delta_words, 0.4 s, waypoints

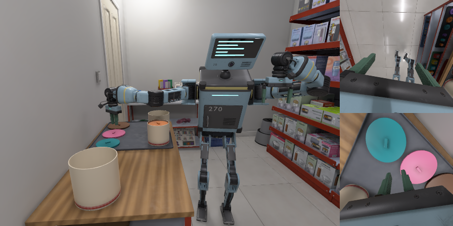R -381 388 1199, 0 100 1, -82 -1 57, 27. L 547 193 940, 0 100 0, -99 0 14, 110. Base. Camera 516, 0 26 97, 100 1 0

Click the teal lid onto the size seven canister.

R left 79 down 41 away 11 cw 20 L right 0 tipaway 0 B500500500
